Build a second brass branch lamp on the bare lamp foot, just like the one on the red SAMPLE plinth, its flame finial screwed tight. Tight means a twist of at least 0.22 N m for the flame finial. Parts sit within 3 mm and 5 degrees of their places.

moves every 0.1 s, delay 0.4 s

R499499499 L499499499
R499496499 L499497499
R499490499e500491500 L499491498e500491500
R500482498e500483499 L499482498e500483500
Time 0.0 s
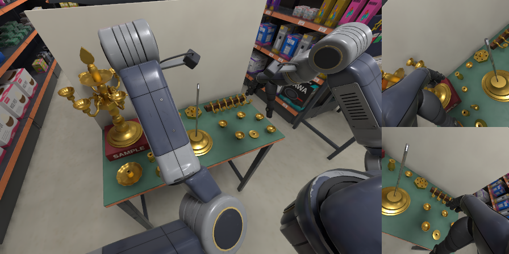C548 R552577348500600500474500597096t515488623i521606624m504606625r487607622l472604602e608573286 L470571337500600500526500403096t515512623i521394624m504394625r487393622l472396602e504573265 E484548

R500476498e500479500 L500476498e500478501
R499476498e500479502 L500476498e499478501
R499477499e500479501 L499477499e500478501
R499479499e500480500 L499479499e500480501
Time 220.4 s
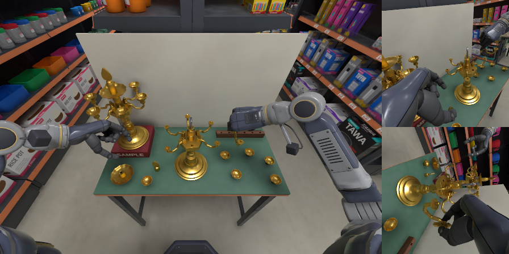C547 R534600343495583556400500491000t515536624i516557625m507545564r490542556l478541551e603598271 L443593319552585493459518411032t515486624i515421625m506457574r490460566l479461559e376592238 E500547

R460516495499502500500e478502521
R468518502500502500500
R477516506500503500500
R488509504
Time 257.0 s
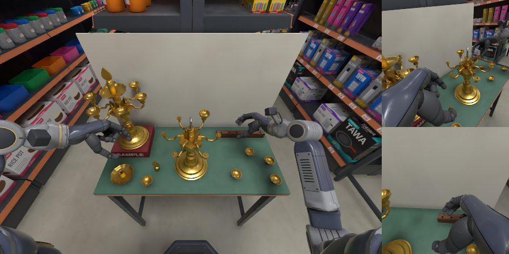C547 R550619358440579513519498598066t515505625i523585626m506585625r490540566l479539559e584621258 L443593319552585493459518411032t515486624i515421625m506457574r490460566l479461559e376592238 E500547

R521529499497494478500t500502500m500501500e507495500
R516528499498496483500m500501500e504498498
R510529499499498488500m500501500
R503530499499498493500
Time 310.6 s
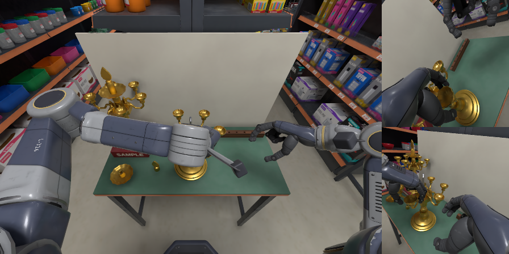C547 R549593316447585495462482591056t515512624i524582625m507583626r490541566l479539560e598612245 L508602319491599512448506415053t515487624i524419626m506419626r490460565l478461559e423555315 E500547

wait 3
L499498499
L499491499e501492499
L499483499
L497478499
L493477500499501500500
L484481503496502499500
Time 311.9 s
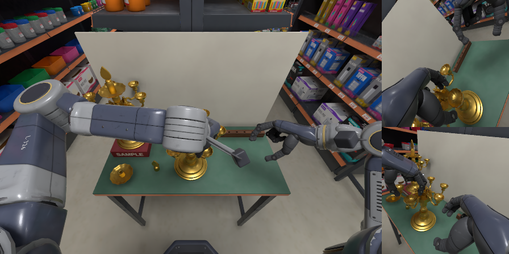C547 R549592316447585495462482591056t515512624i524582625m507583626r490541566l479539560e599612246 L506592320491599511447505415056t515489624i524417626m506417626r490460565l478461559e421550314 E500547

L438505504491504497500
L439510501492504497500e452530447
R500500498 L442517499494504496500e461533443
L446527499497504496500e472539442
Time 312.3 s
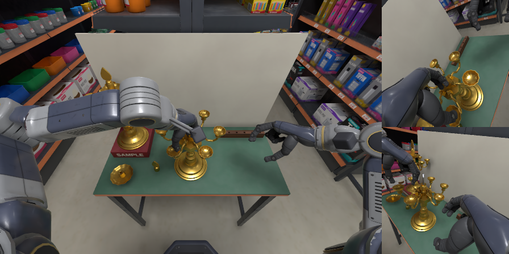C547 R549593316447585495462482591056t515512624i524582625m507583626r490541566l479539560e598612245 L487591323495600498443495418056t515489624i524417626m506417626r490460565l478461559e401555305 E500547

L449535500499504496500e483542442
L452540502500503496500e491538444
L455543503500503497500
L456544505500503497500
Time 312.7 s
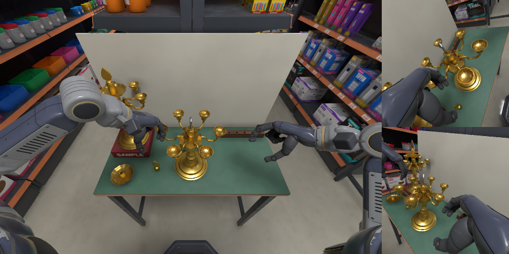C547 R549593316447585495462482591056t515512624i524582625m507583626r490541566l479539560e598612245 L462597324501599488438491422056t515489624i524417626m506417626r490460565l478461559e380570283 E500547

L457544506500503496500
L457544506500504496500
L457544506500504497500e508515483
L464542505500503497500e507512490
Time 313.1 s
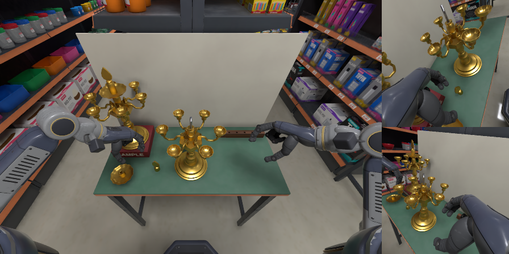C547 R549593316447585495462482591056t515512624i524582625m507583626r490541566l479539560e599612245 L441615325506599487434494425056t515489624i524417626m506417626r490460565l478461559e375587258 E500547

L473539504501502497500e507512495
L485535502500502499500
R500499499 L494528500500501500500
L499515499
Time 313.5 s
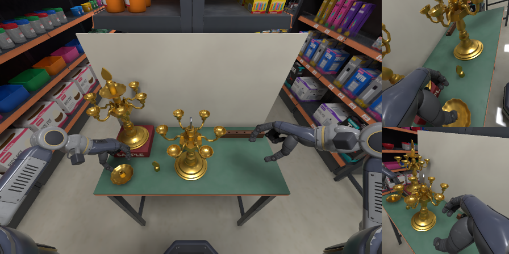C547 R549593316447585495462482591056t515512624i524582625m507583626r490541566l479539560e598612245 L423635329512598485430498429056t515489624i524417626m506417626r490460565l478461559e379598246 E500547

hold
hold
hold
hold
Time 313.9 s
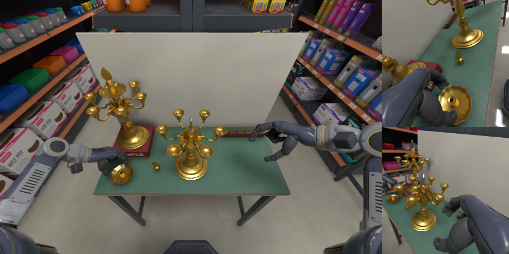C547 R549593316447585495462482591056t515512624i524582625m507583626r490541566l479539560e599612245 L417649330515598485428500430056t515489624i524417626m506417626r490460565l478461559e382602245 E500547

L501510500t500494500i500505500m500506500
L502519500
L502520500t500494500i500505500m500506500
L501515500t500496500i500505500m500506500
L500508499t499496500i500506500m500506500
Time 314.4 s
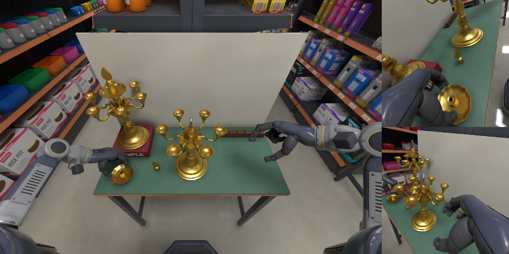C547 R549593316447585495462482591056t515512624i524582625m507583626r490541566l479539560e599612245 L417649330514598485428500430056t515489624i524417626m506417626r490460565l478461559e382603245 E500547

L500502499i500506500m500506500
L500500499500500500500t500496500i500506500m500506500
Lt500496500i500506500m500506500
Lt500496500i500506500m500506500
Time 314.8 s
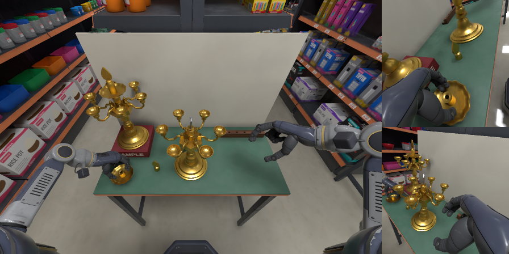C547 R549593316447585495462482591056t515512624i524582625m507583626r490541566l479539560e599612245 L417657330514598485428500430043t516482624i524423626m506425626r490460565l478461559e385606245 E500547

Lt500495500i500506500m500506500
Lt500495500i500506500m500504500
Lt500495500i500506500m500501499
Lt500495500i500507500
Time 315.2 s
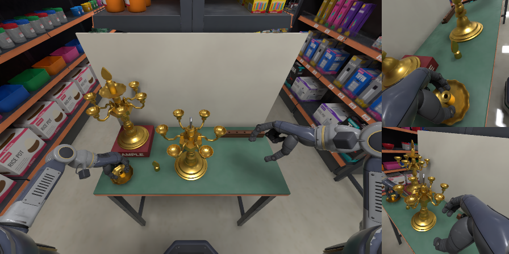C547 R549593316447585495462482591056t515512624i524582625m507583626r490541566l479539560e599612245 L417658330514598485428500430031t515478624i524431626m506432626r490460565l478461559e385606245 E500547

Lt500494499i499504499m500506498
Lt501486496i498507497m500511497r500500498l501499498
Lt502482494i498509496m499512496r500500497
Ll501499497
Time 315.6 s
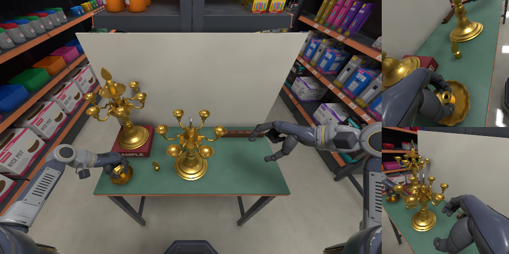C547 R549593316447585495462482591056t515512624i524582625m507583626r490541566l479539560e599612245 L417658330514598485428500430021t515473625i524437626m506436626r490460565l478461559e385606245 E500547

Lr500500497
Lm500509496r500500497l500500498
Ll500500498
L500497499t501483495r500500497l500500498
L500489499
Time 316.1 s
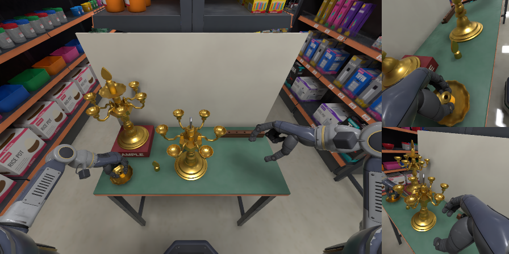C547 R549593316447585495462482591056t515512624i524582625m507583626r490541566l479539560e599612245 L417658330514598485428500430018t515472624i524439626m505438626r490460563l479460557e385606245 E500547

L501478499t501482494i498509496m500510496r500499497l500499498e492490501
L505467499500499500500t502479493i498510496m500511496l500499498e490486501
L511458497500498500500t502476492i498511496m500512495l500499498e491487501
L520451496500497500500t503475491i498512496m500513494r499499499e491488501
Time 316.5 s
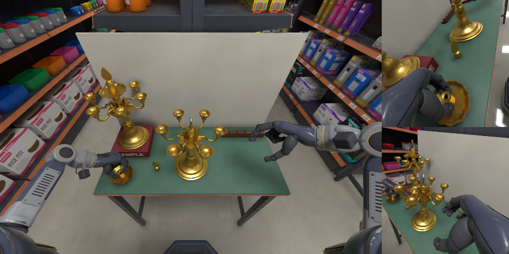C547 R549593316447585495462482591056t515512624i524582625m507583626r490541566l479539560e599612245 L417657330514598485428500430018t515472624i524439626m506438625r491460559l479460554e385606245 E500547

R501500499 L528448494500495500500l500499499e490486504
L533448494500495500500r499499499e490485508
L534448494500495500500e489482513
L533447495500495499500e490479520
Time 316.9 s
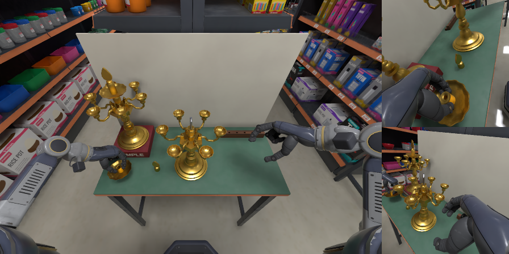C547 R549593316447585495462482591056t515512624i524582625m507583626r490541566l479539560e599612245 L421642329514598485430500429018t515471624i524440625m506438626r491459557l478459552e382602245 E500547

L532446498500495499500e490475527
L532447502500495500500e492470535
L533449507500495500500e496465543
L536452513500495499500e502464548
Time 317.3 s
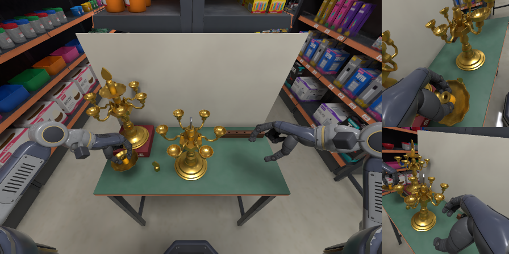C547 R549593316447585495462482591056t515512624i524582625m507583626r490541566l479539560e599612245 L435620327515598487435500424017t515471624i524440625m507438626r490458556l478458551e377595248 E500547

L539456518500496499500e509463552
L542461522500496500500e516463553
L544465525500496500500e524464552
L543469524500497499500e529467546
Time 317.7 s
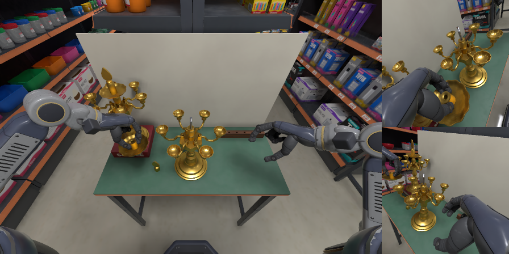C547 R549593316447585495462482591056t515512624i524582625m507583626r490541566l479539560e599612245 L449597329516598488441500419017t515471624i524440625m507438626r490458556l478458551e374582263 E500547

L540472522500497499500e528471538
L531479517
L522485511501498500500
L511491505
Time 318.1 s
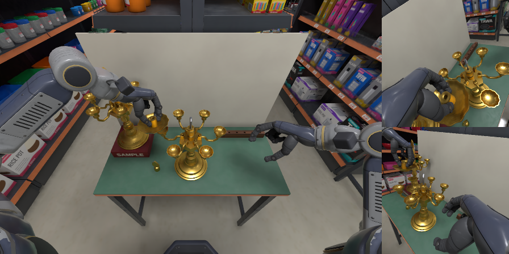C547 R549593316447585495462482591056t515512624i524582625m507583626r490541566l479539560e598612245 L468581339516598488446499416017t515471624i524440625m507438626r490458556l478458551e381566286 E500547

L502496500
hold
hold
hold
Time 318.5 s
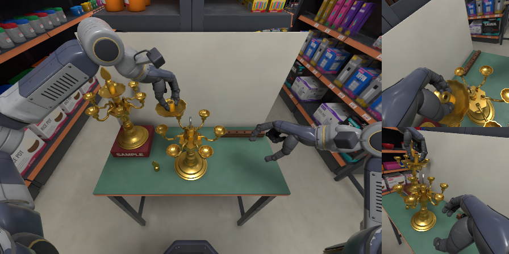C547 R549592316447585495462482591056t515512624i524582625m507583626r490541566l479539560e598612245 L481572346517598489449499414017t515471624i524439625m507438626r490458556l478458551e392555298 E500547

hold
L510500497
L520502495501500501500
L525502493501500502500
